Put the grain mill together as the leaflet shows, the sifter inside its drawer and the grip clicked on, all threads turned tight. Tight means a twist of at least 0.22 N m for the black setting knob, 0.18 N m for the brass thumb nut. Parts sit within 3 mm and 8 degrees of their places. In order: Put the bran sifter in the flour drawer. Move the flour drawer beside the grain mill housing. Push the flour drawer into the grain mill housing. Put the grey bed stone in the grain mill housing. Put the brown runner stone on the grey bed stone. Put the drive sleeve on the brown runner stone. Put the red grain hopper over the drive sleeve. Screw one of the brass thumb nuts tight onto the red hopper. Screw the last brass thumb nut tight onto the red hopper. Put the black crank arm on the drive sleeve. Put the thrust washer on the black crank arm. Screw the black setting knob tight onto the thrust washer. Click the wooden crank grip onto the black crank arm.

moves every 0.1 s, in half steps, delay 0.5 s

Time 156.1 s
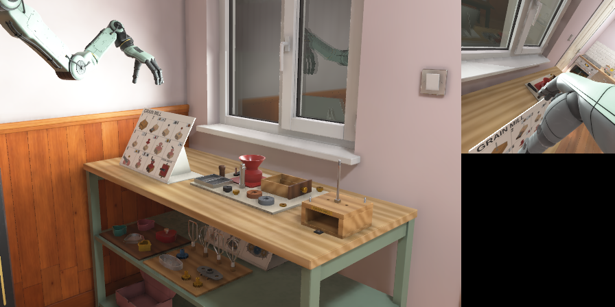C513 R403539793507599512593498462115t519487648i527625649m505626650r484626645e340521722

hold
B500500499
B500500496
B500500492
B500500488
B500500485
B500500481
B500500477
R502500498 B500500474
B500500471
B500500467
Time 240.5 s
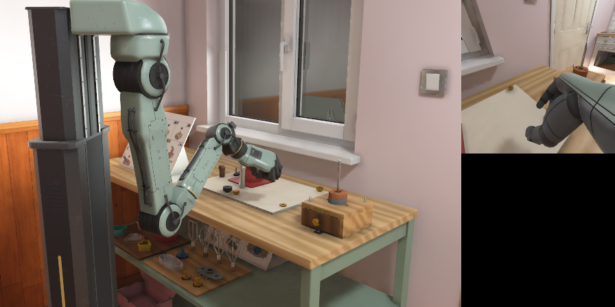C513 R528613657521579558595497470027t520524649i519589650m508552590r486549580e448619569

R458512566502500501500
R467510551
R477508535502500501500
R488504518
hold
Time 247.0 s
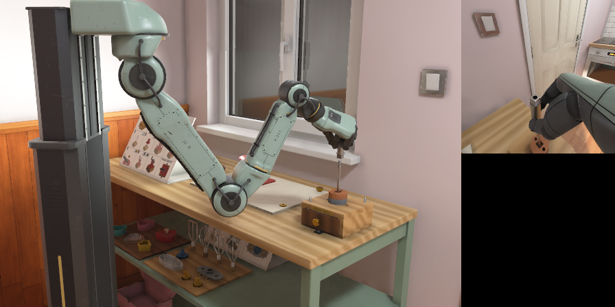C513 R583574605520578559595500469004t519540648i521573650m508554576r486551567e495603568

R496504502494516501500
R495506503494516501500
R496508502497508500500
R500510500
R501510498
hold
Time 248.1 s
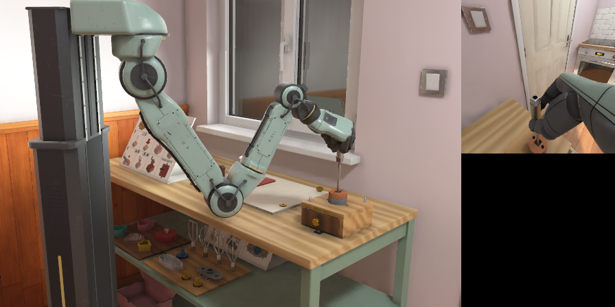C513 R583577605525580554592499460004t519540648i521573650m508554576r486551567e492605570

R500558500
R500564500
R498564499
R498556499
R498542499
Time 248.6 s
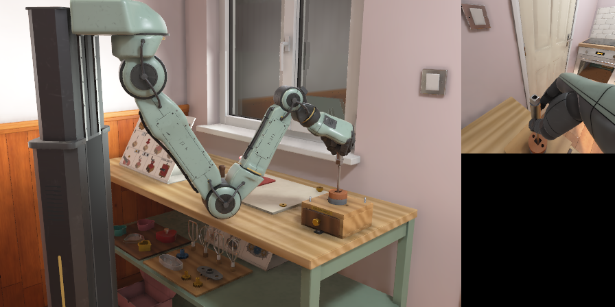C513 R582582605525580554592499460005t519540648i521573650m508554576r486551567e489607570

R498532499
R500516500
hold
hold
R500498500500502500500
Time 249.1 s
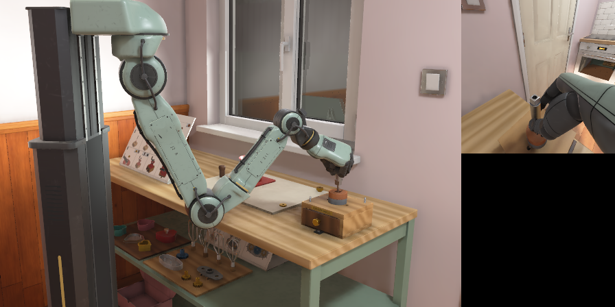C513 R582598605525580554592499460005t519540648i521573650m508554576r486551567e478613567

R500502500500506500500
R499506502500508500500
R499510502
R500510500
R498512499
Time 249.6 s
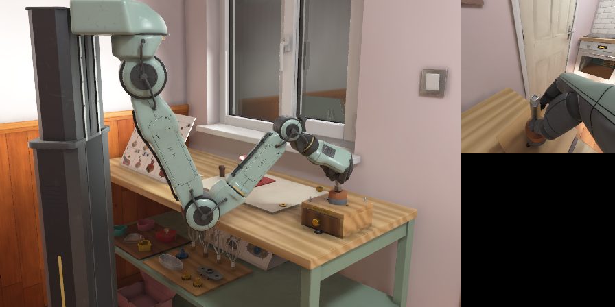C513 R583600605525580554591499459005t519540648i521573650m508554576r486551567e476613566

R500514500
R502498501
hold
hold
hold
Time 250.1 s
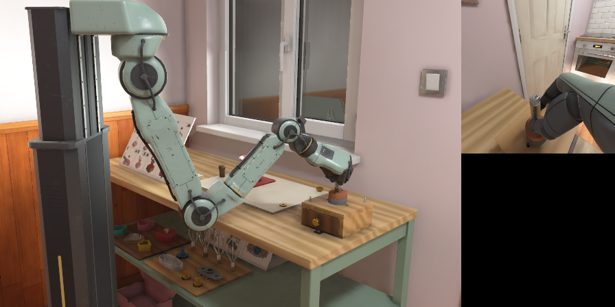C513 R582601605527580554590498456004t520540648i522573650m508554576r486551567e474614566

hold
hold
hold
R498496499500498500500
R498494499500496500500
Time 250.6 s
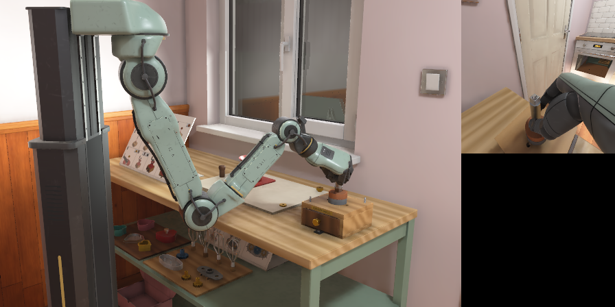C513 R583601605527580553590499456004t520540648i521573650m508554576r486551567e475614567

R501498498
R501500498
R501500498
R502500501
hold
R500500503
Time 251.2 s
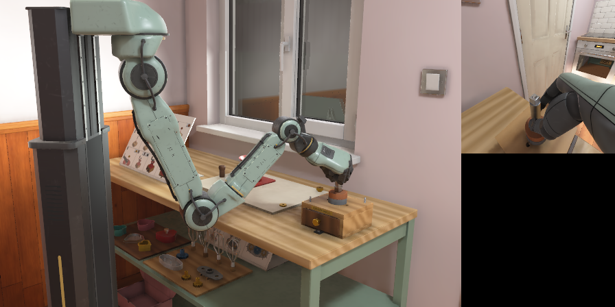C513 R583601605526580554591499458004t520540648i521573650m508554576r486551567e475614566

R499502502
hold
R498502499
hold
R500502497
R500506500
R500508500
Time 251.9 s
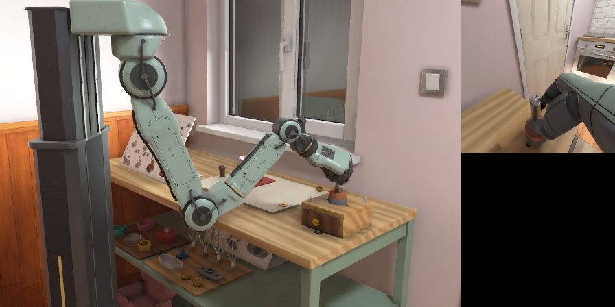C513 R583601605526580554591499458004t520540648i521573650m508554576r486551567e475614566

R500508500
R500508500
R500508500
hold
hold
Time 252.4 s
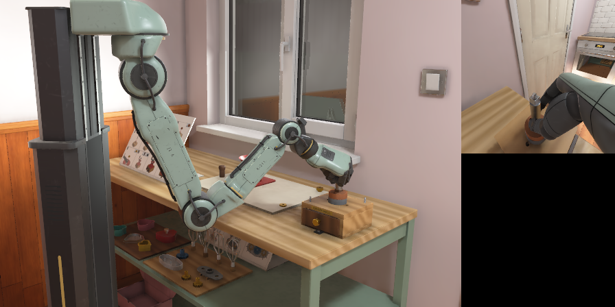C513 R583603605526580554591499458004t520540648i521573650m508554576r486551567e474614566

Rt502513496i502487496
R500500500t501506498i501494498
Rt500499500i500501500
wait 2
Rt500499500i500501500
hold
Rt500494500i499505500m500500501r500499501
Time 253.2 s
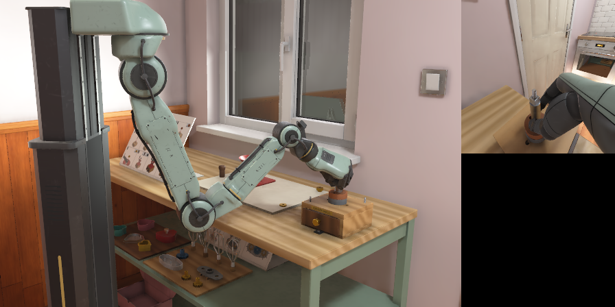C513 R583605605526580554591499458007t519538649i521574650m508554576r486551567e473614566

Rt500491500i498508500m500498505r500498506
Ri499507500m500499504r500499507
Rm500499508r500500508
Rr500499506
Rm500500503r500499505
Rm499500503r500499503
hold
Rm500500503
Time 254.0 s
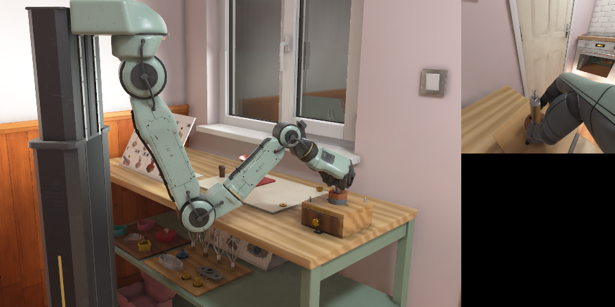C513 R583605605526580554591499458020t519529648i520583650m508553581r486550574e473614566

Rm500500503
Ri499501500
R493492487t500496500i499504500
R481478462t500492500i499507500
R463472460502498501500t500490500i500510500
R441476478504494501500t500489500i500511500
R431490516507492501500t500489500i500511500
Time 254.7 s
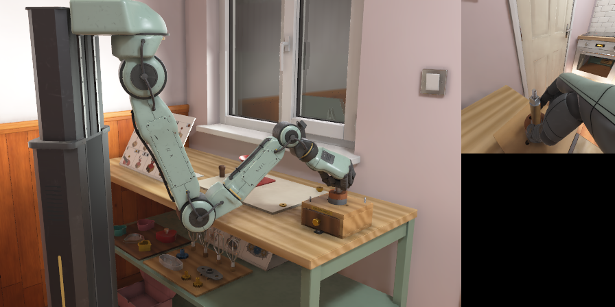C513 R583605605526580554591499458020t519528648i520584650m508552589r486549580e473614566

R431506558507494498500t500491500
R438518581507496498500i500504500
R445520589510496497500
R448520591511494496500
R449520590511492496500
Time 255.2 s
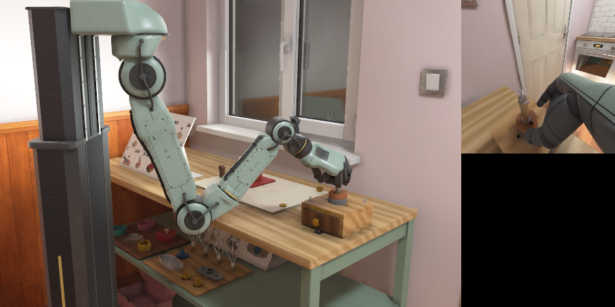C513 R573599598525579556592500460039t519516649i520597650m508552590r486549580e467616563

R452518592512492497500
R455518595512492497500
R457516593514490496500
R458516592514490496500
R459516593515490497500
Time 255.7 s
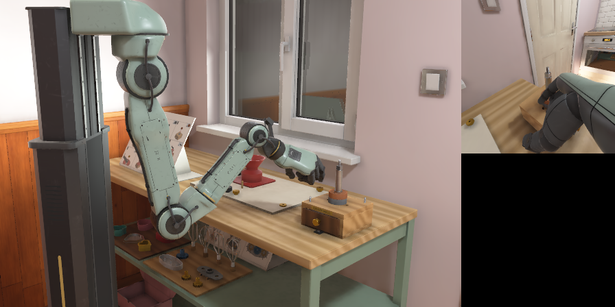C513 R556604621525573563593500464049t519509649i519602650m508552590r486549580e452619563

R461516594515488497500
R462516595515486497500
R464514597515486497500
R464514597514484498500
R465514595514484498500
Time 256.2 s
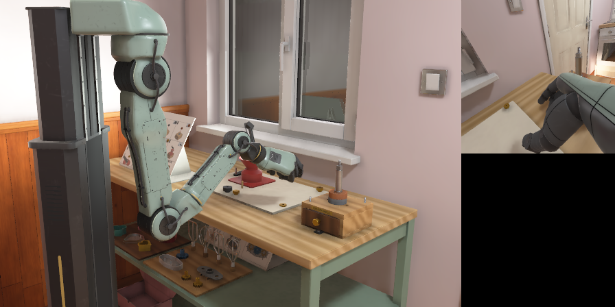C513 R543608648522565573596500471049t519509649i519602650m508552590r486549580e447620563

R465514595514484498500
R467516596514482498500
R470516589511484499500
R475514577508486499500
R479510562506488499500
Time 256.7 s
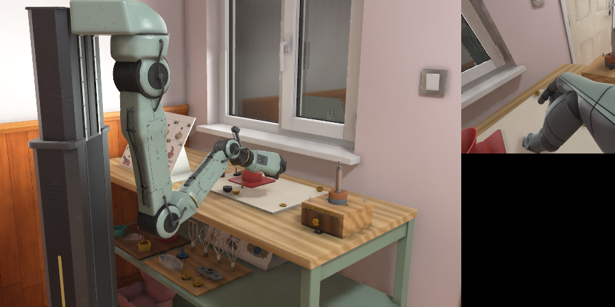C513 R531612678512553584599501486049t519509649i519602650m508552590r486549580e448619567

R485508547503490500500
R493504528503494500500
hold
hold
hold
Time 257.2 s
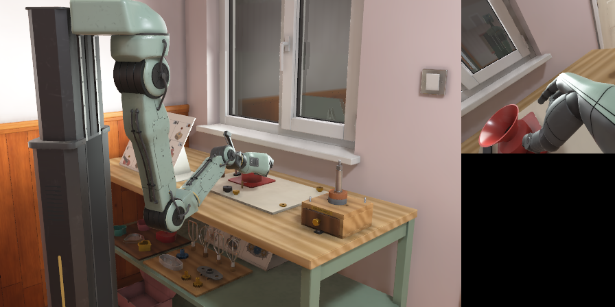C513 R523616699501545589600500499049t519509649i519602650m508552590r486549580e451618576

R500502503
R500510523
R499516543
R500520554
R500524554
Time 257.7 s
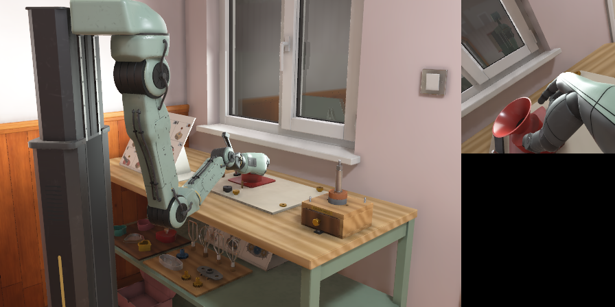C513 R521616704498544590600500502049t519509649i519602650m508552590r486549580e452617577

R498520544
R499512533
R500506516
hold
hold
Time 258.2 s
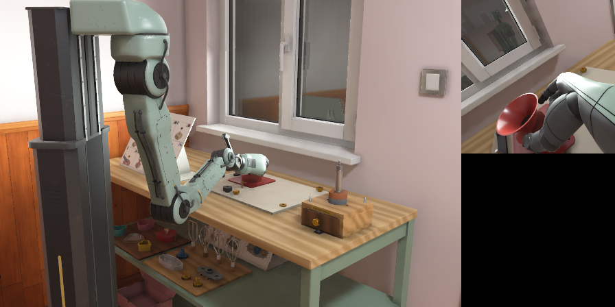C513 R521620714498544590600500502049t519509649i519602650m508552590r486549580e454615585

hold
Rt500503500i500499500
Rt500506500i500496500
Rt500506500
Rt500505500i500496500
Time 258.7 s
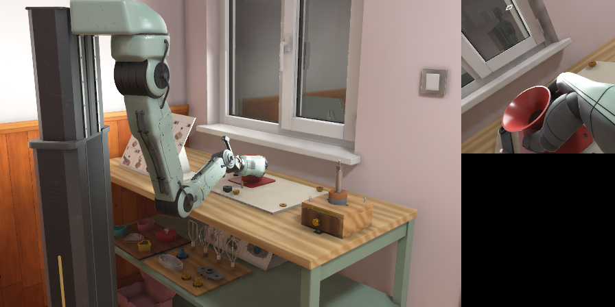C513 R520623720498544590600500502049t519509649i519602650m508552590r486549580e455614589

Rt500504500i500496500
Rt500504500i500495500
Rt500504500i500495500
Rt500504500i500495500
Rt500503500i500495500
Rt501503500i500495500
Rt501503500i500494500
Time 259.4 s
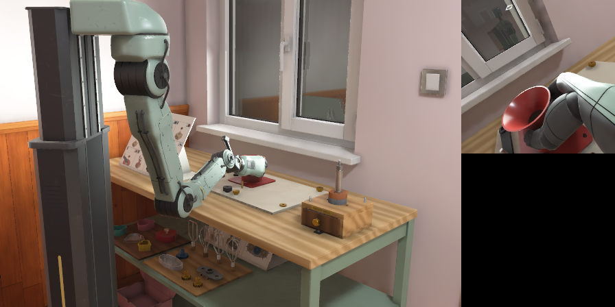C513 R520623720498544590600500502038t519517649i520596650m508552590r486549580e455614589

Rt500504500i500499500
Ri500494499
Rt501514498i502484497m500500497r500500497
Rt502524494i503474493m500500496r500500496
Rt502527493i504472492m500500496
Rt502528493i504471492m500500496r500500497
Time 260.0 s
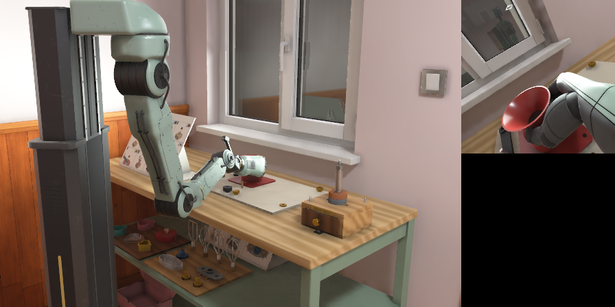C513 R520623720498544590600500502028t519523649i520589650m508552589r486549579e455614589

Rt503528493m500500496r500500497
Rm500500496r500500497
Rm500500496r500501497
hold
R500496500m500500496r500501497
R501480498
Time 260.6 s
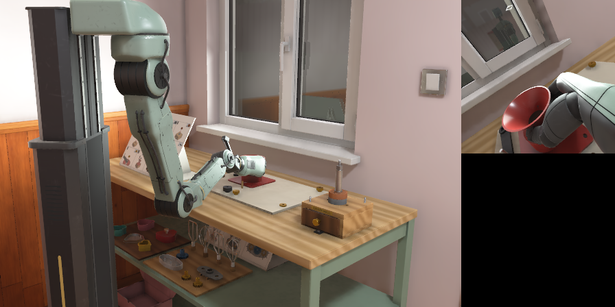C513 R521623720498544590600500502026t519525648i519587650m508552583r486549574e455614589

R504460495499502502500m500501498r500501497
R517436482499508504500
R530424465499516507500m500502499r500502498
R540424450498522506500
R546430439498528506500
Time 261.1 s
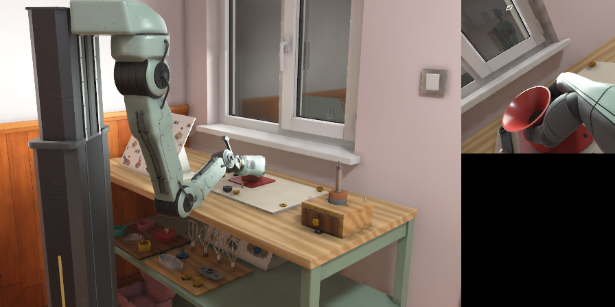C513 R521622720498544590600500502026t518525648i519587650m508552577r486550570e455614589

R546440429496530505500
R545446424498532503500
R544454420496534502500
R543458417497534500500
R543460417497536500500
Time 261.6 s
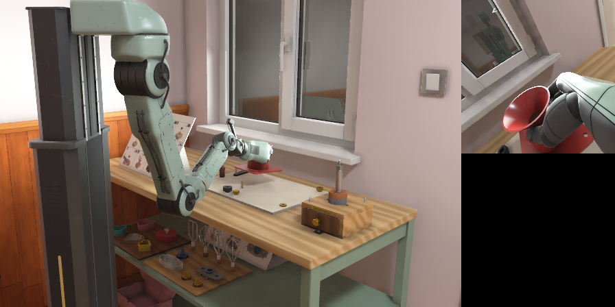C513 R529604709510546588599506485027t518525648i519587650m508554576r486552567e457613590

R542460416497536500500
R542460416497536498500
R540462414498536496500
R539460416498536496500
R539458416500536497500
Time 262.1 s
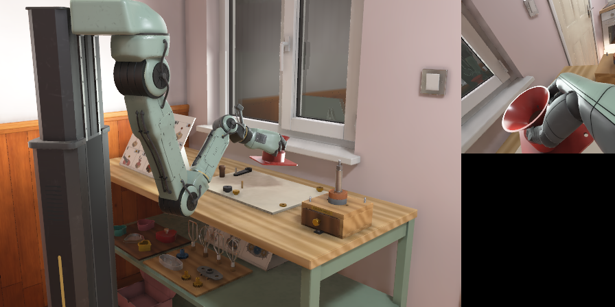C513 R543592687536549579589507456027t518525648i519587650m508554576r486552567e459613590

R540454417500536497500
R539454419498536496500
R536450419499536494500
R536448419501536496500t505528493
R536448419501536496500
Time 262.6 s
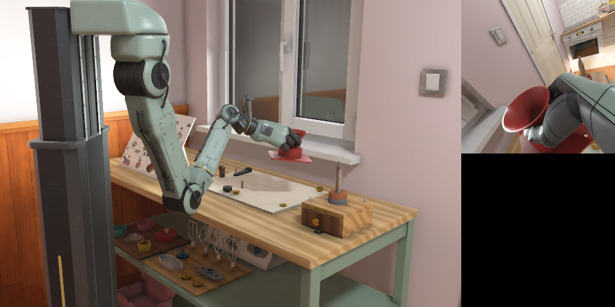C513 R555582663560549563570504429027t518525648i519587650m508554576r486552567e462612592

R538448420501536496500
R538452420501536496500
R538458417501536496500
R537474412498534496500
R537492412497532498500
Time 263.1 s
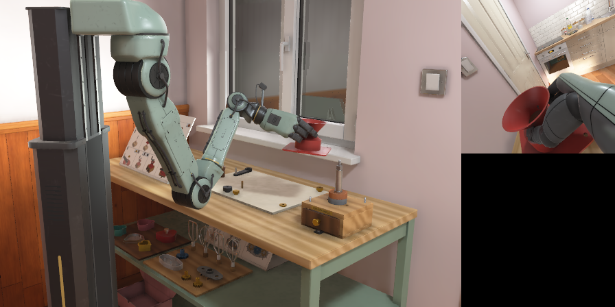C513 R567568638580546537541503409027t519525648i519587650m508554576r486552567e470608596

R531510422497526498500
R523522436498522499500
R514530457498514499500
R507528478498508499500
R502516491
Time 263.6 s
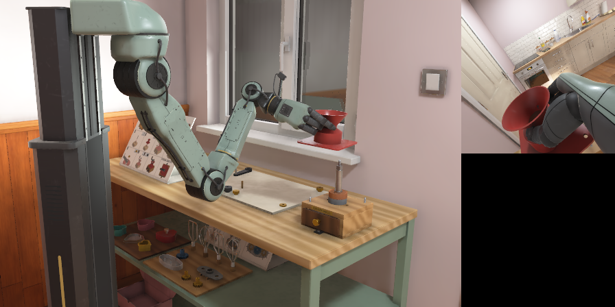C513 R577561616589544513514502401027t519525648i519587650m508554576r486552567e480603598

hold
hold
hold
hold
hold
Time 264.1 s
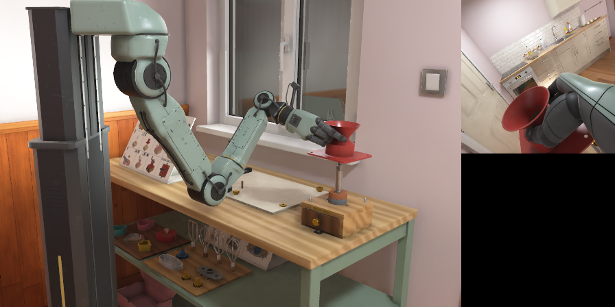C513 R581568605590544502502500400027t519525648i519587650m508554576r486552567e480605593

hold
R498518499497498498500
R497542498497498495500
R497562498
R497568500
R497570500
R500570500
R498566499
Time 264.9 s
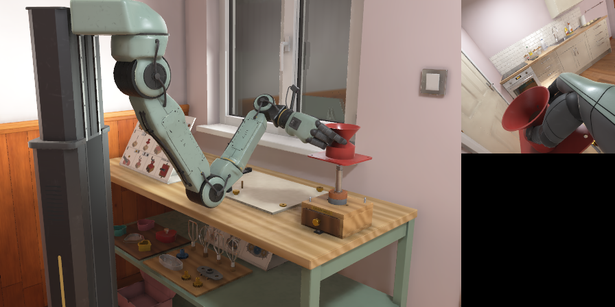C513 R581573605591542502503499400027t519525648i519587650m508554576r486552567e477607590

R498556499
R498544499
R498532499
R497518500
hold
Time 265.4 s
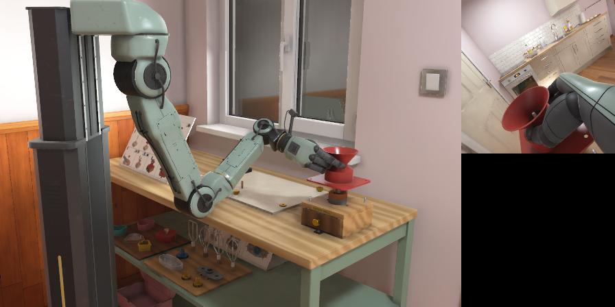C513 R581592605591541502503499400027t519525648i519587650m508554576r486552567e470612584

hold
hold
R501500498
R501504498500498500500
R500506500
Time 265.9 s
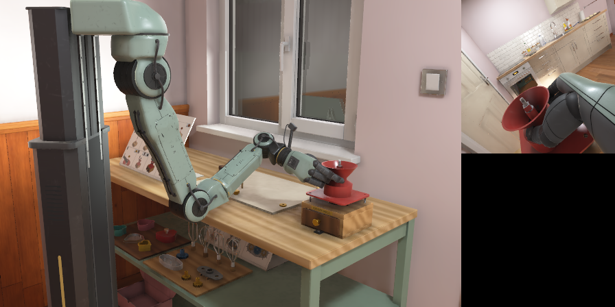C513 R581600605591542502503499400027t519525648i519587650m508554576r486552567e467613581

R498508499
R498510499
R500510500
R500508500
R497508500
R497508500
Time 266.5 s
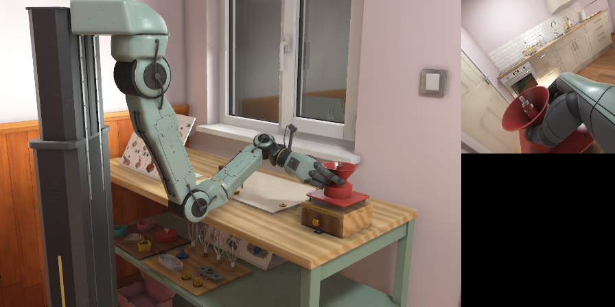C513 R581601605591542503504499400027t519525648i519587650m508554576r486552567e467614581

R498508499
R498506499
hold
hold
R500498500
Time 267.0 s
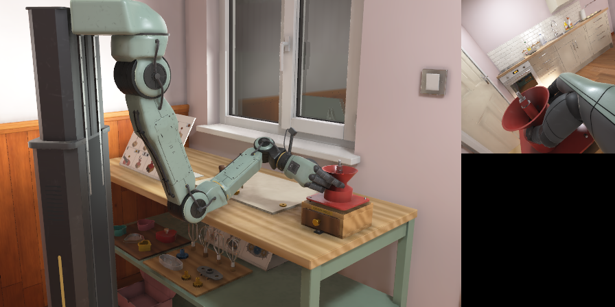C513 R581604605591542503504499400027t519525648i519587650m508554576r486552567e466614580

hold
Rt501514497i502486497
Rt499500500i500499500
Rt500499500i500501500
hold
Rt501500500i501500500
Rt501500500i501500500
Rt501496500i500504500m500500501r500500501
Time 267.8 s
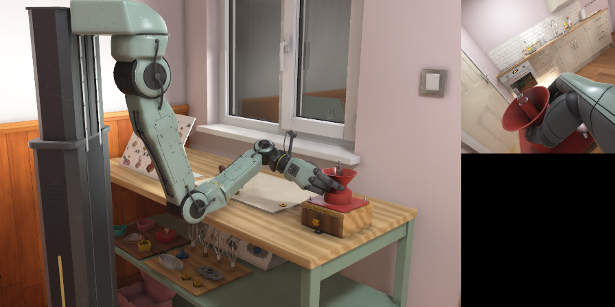C513 R581606605591542503504499400029t519523649i519588650m508554576r486552567e466614580

Rt501492500i500508500m500499506r500498505
Rt501488500i500512500m500499507r500499506
R500502500t500492500i500508500m500500507r500499506
Rt500497500i500503500m500500507r500499506
Rm500499506r500498505
Rm500499504r500498504
Rr500499503
Rm500500501
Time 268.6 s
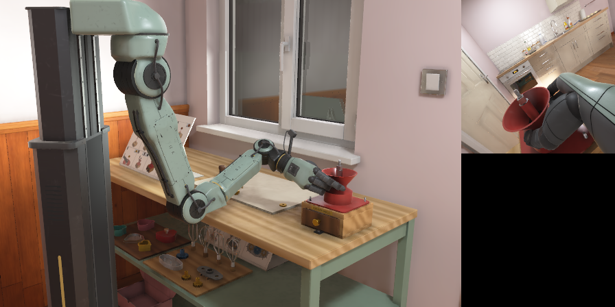C513 R581606605591542503504499400047t520511649i519601650m508553583r486551573e466614580

hold
hold
R473488499
R444474499
R423464497
R411456496
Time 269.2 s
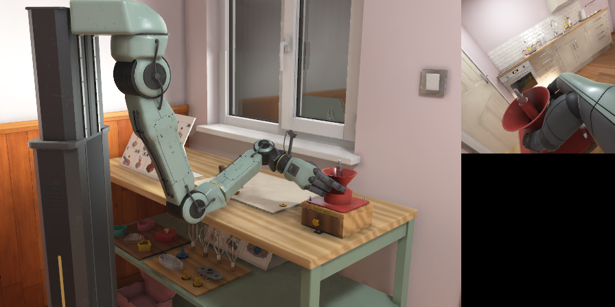C513 R581606605591542503504499400046t520511649i519601650m508552589r486548580e466614580

R415446488500502500500
R427436480
R437434476
R449440477
R473462486
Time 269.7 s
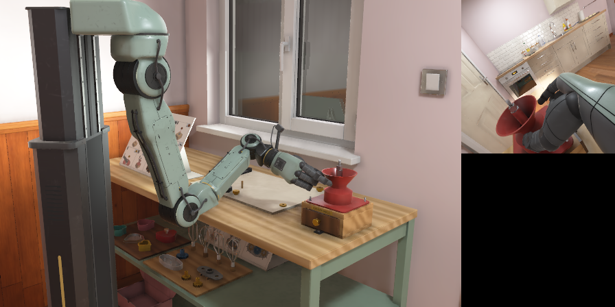C513 R565598605591542503504499400046t520511649i519601650m508552589r486548580e458617576

hold
hold
R500500500
B501500499
B505500491
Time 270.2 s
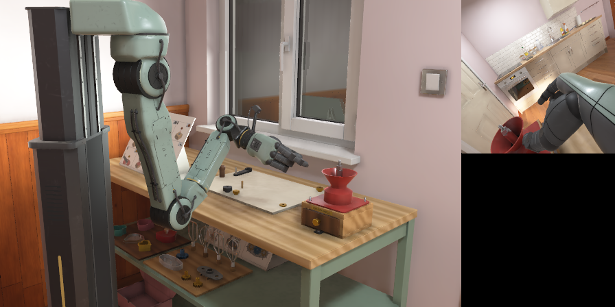C513 R550583599591542503504499400046t520511649i519601650m508552589r486548580e454617575

B511500478
R504502498 B515500470
B515500472
B509500483
hold
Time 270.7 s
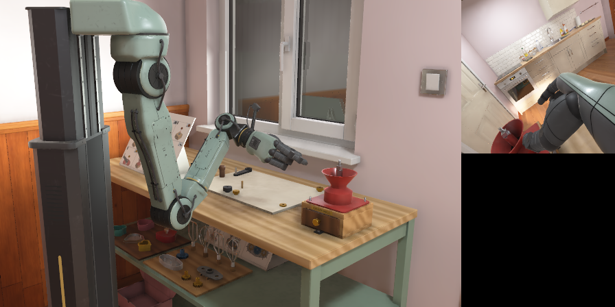C513 R551583598591542502502499400046t520511649i519601650m508552589r486548580e456617575

hold
R496498502
hold
hold
hold
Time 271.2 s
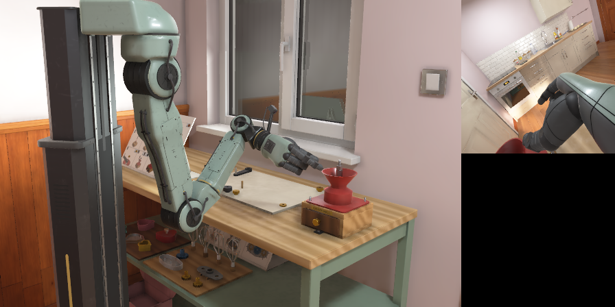C513 R560583587591542495495499400046t520511649i519601650m508552589r486548580e462617571

hold
R490506515496492502500t500503500i500498500
R480514530493482507500t500506500i500494500
R471520541489474509500t500509500i500491500
R468522548485468512500t500505500i500495500
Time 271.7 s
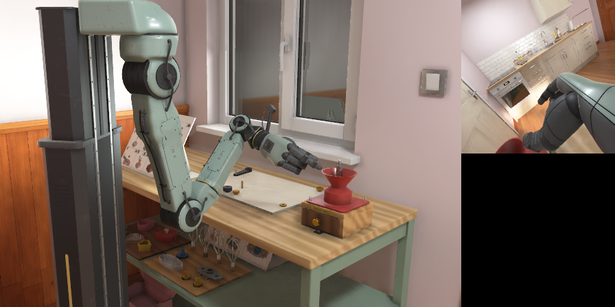C513 R559583587591542495495499400046t520511649i519601650m508552589r486548580e462617572

R466524552485466512500t500504500i500495500
R467524553487468513500t500503500
R466524554487468513500t500499500i500499500
R467524553487466513500t500506499i500493499m500500499r500500499
R467524553487466513500t500501500i500499500m500500501r501500500
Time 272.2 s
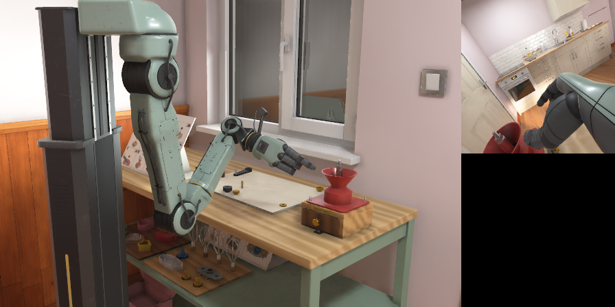C513 R553587596587548507514490401035t520519649i520593650m508552589r486548580e456619567

R467524553487466513500t500503500i500497500m500500501r500500499
R466522554487466513500t500499500i500502500m500500501r500500501
R468522555486466514500
R469524554486468514500
R469524554487468513500
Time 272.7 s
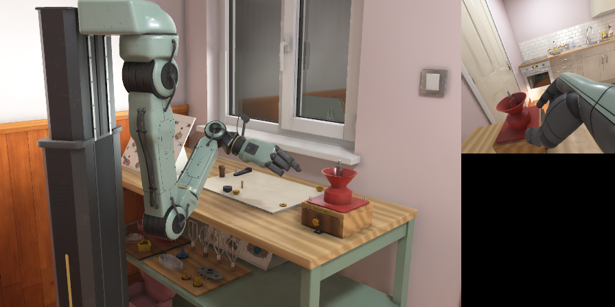C513 R543595612576560525544481412028t520523648i520588650m508552589r487548579e450620561

R468524555487466513500
R468524555487466513500
R468524555487466513500r500500499
R468524555487466513500
R468524555487468513500
